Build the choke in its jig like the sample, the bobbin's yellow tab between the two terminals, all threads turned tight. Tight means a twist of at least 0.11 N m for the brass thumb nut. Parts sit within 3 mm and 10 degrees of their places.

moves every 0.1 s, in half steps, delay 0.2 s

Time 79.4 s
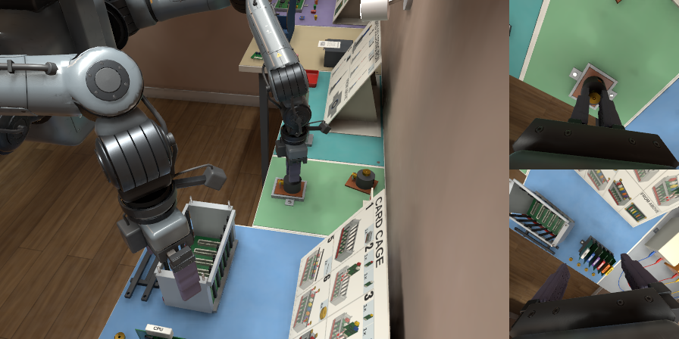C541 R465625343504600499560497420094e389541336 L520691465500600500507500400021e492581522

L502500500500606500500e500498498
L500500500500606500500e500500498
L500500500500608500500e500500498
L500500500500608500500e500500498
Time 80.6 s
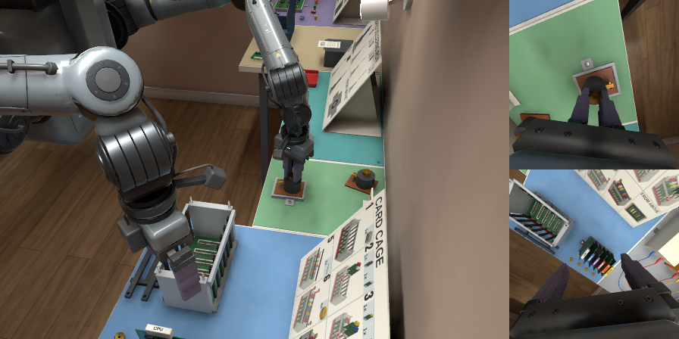C541 R465625343504600499560497420094e389540336 L520691465500600500431500573021e492579521

L500500500500522500500
hold
hold
hold
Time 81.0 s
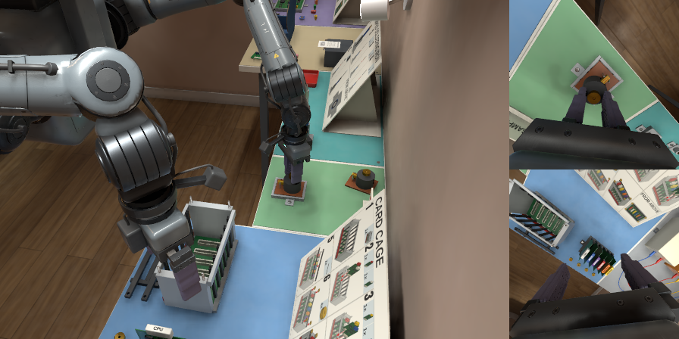C541 R465625343504600499560497420094e389541336 L520691465500600500463500593031e491576518

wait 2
L500500500500454500500
L500500500500410500500
L500500502500396500500
L500500500500394500500
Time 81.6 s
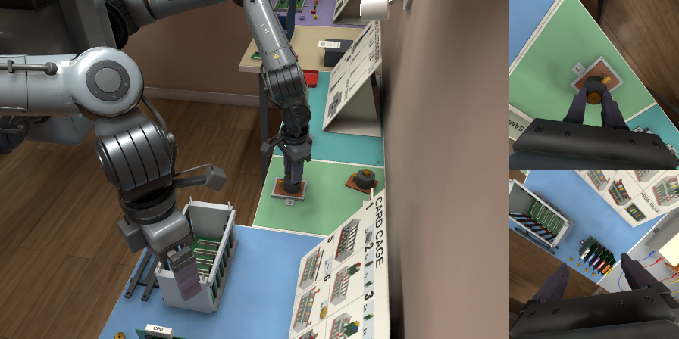C541 R465625343504600499560497420094e389541336 L520691465500600500459500591030e492577518

L500500500500392500500
L500500500500394500500
L500500500500394498500
L500500500500394498500e502522512
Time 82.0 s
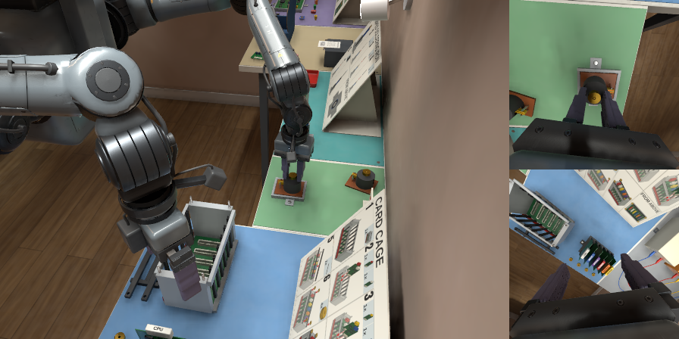C541 R465625343504600499560497420094e389541336 L520691465500600500403500524030e493584523

L500500500500394500500
L502500500500394500500
L498502500500394500500
L498500500500394500500
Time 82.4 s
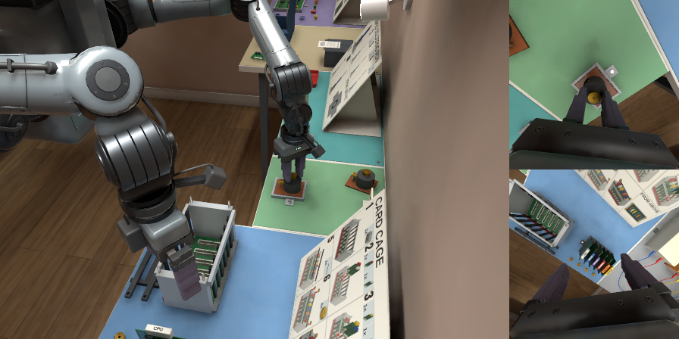C541 R465624343504600499560497420094e389540335 L520691465500600500416500446030e493589525

L502500500500394500500e500506502
Re498506502 L502500500500394500500e500496498
Re498502502 L500498500500394500500e500494496
L498500500500394500500
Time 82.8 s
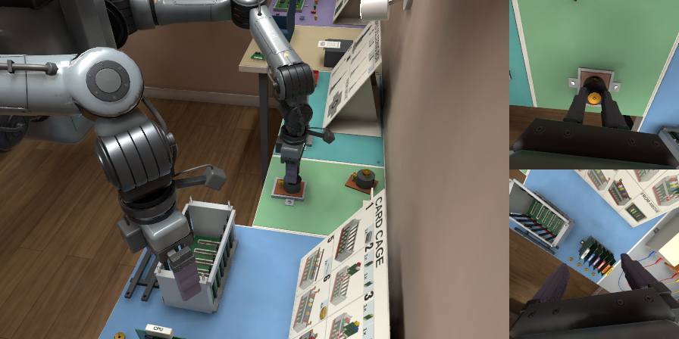C541 R465625343504600499560497420094e389540335 L520691465500600500481500402030e493594527

Re498498500 L500500500500394500500e500498498
L500502500500394500500
L500500498500394500500e500496498
L498502500502394500500
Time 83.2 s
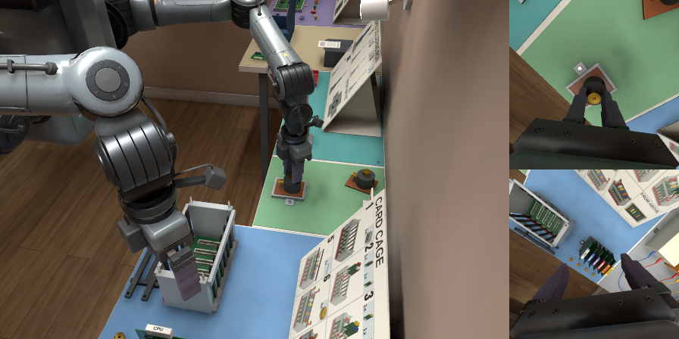C541 R465624343504600499560497420094e389540336 L520691465500600500550500413030e493594527

L500498500502394500500e502496496
Re500504502 L500502502500394500500e500498500
L502498502500394498500e498496502
Re500500500 L500500500500392500500e500500502
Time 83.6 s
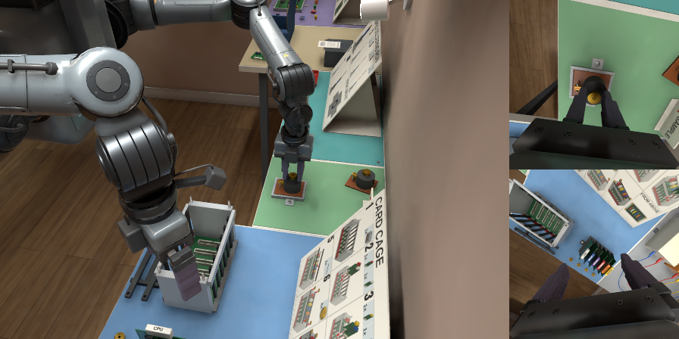C541 R465625343504600499560497420094e389540336 L519691465500600500599500486030e493594527

L500500498500394500500e502498498
L500500500500394500500e500502500
L500498500500394500500
L500502500500400500485
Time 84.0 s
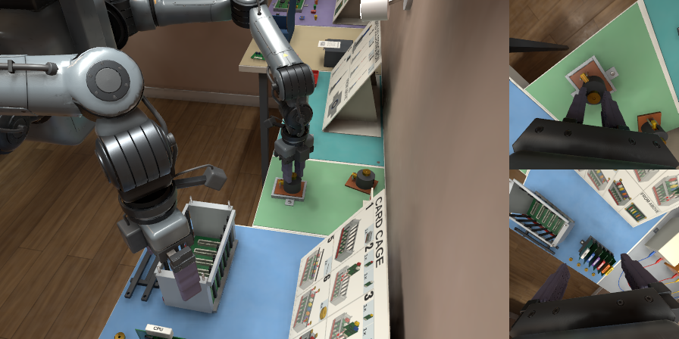C541 R465625343504600499560497420094e389540336 L520691465500600500578500562030e493593527

L500502500500438500500
L500500500500478500500
hold
L498500500500508500500
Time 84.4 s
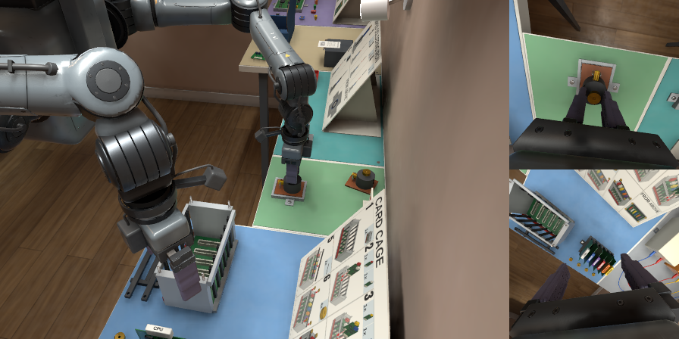C541 R465625343504600499560497420094e389540335 L520691465500600500523500597030e493597528

L498500500500548500500e500486498
L500500500500588500500
L500500500500604500494e502474494
L500500500500606500500
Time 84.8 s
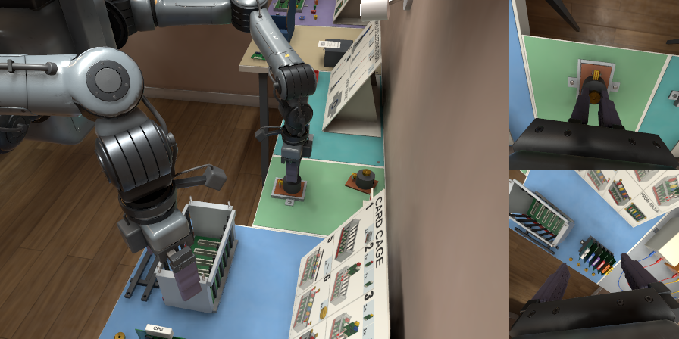C541 R465625343504600499560497420094e389540336 L520691465500600500536500593021e493596527

L500500502500606500500e500470494
L500500502500606500500
L500500502500608500500
L500500500502608500500e498470482
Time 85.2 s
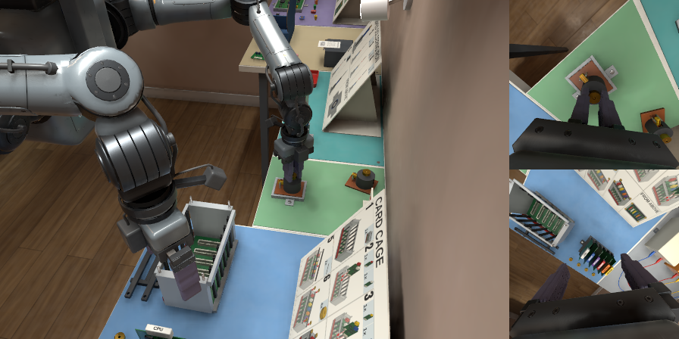C541 R465624343504600499560497420094e389540336 L520691465500600500592500539021e493590526

L500500500502606500500
L502500502500606500500
L502500502500606500500
L502500502502606500500e498486490
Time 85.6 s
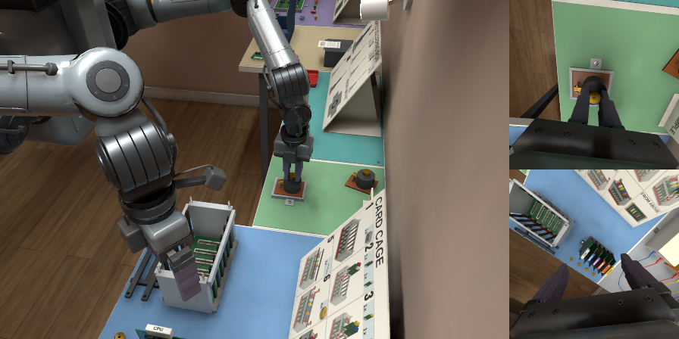C541 R465625343504600499560497420094e389541336 L519691465500600500592500460021e493584523

L502500500502606500500e500500498
L502500500500608500500e500500500
L502500500500608500500e500500500
L502500500500606500500e500502500
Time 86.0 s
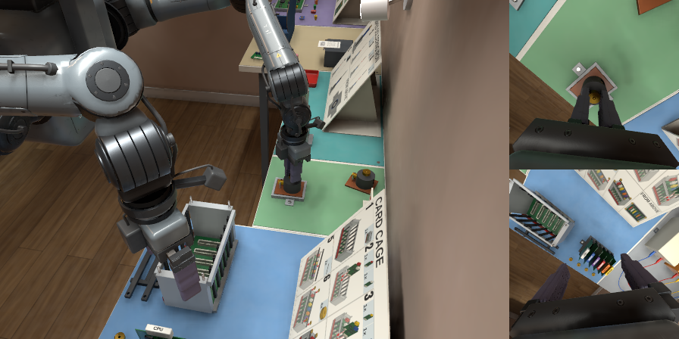C541 R465625343504600499560497420094e389541336 L519691465500600500543500410021e492582522

L502500500500606500500e500498498
L502500500500608500500e500500498
L502500500500608500500e500500498
L502500500500606500500e500500500
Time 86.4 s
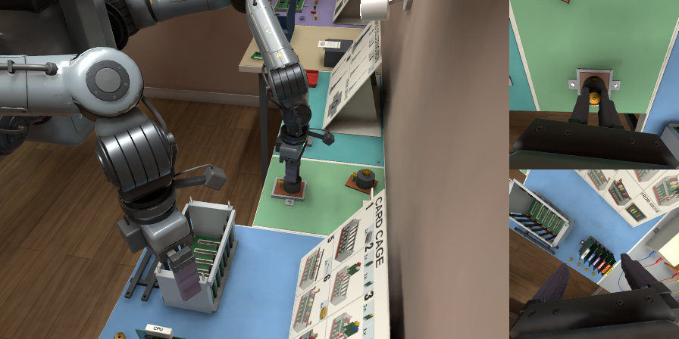C541 R465625343504600499560497420094e389541336 L519691465500600500454500411021e492581522

L502500500500606500500e502506502
L500500500500608500500
L500500498500608500500e500500498
L500500498500606500500e500502498
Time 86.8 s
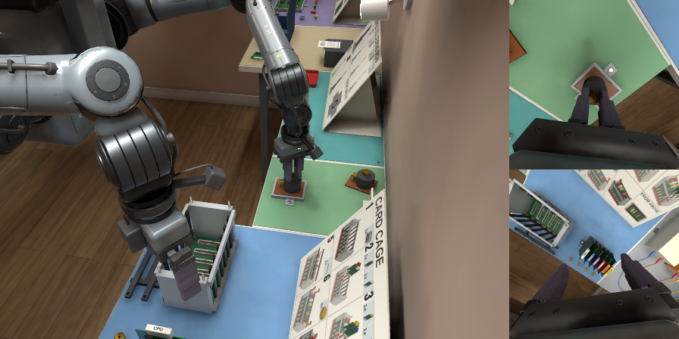C541 R465624343504600499560497420094e389540336 L520691465500600500404500472021e493582522

L500500500500606500500e500500500
L500500500500608500500
L500500500500608500500
L500500500500600500510
